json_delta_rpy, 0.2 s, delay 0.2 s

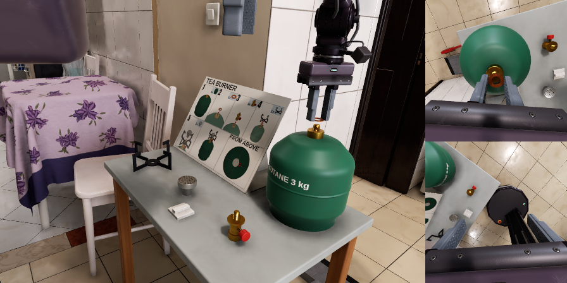R 322 -81 452, 0 0 -100, -56 -83 0, 110. L 618 89 266, 0 0 -100, -100 6 0, 28. Camera 147 -447 450, 34 87 -36, 94 -35 4

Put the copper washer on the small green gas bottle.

{"left": {"position": {"x": 1.9, "y": 1.0, "z": -3.1}, "grip": 0.21}}
